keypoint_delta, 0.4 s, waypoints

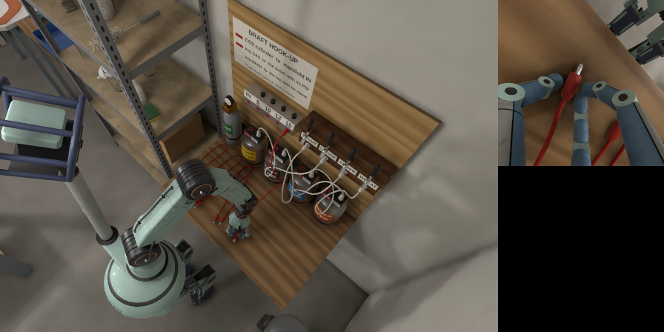R -67 1424 444, -23 93 -29, -86 -6 51, 20, tips 0 -34 147, 8 5 147, -9 5 147. Base. Camera 1444, 0 87 49, 100 0 0

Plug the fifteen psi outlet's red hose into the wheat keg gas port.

R500500500483499510517501490t500509500i495497500m504498500 B500500500
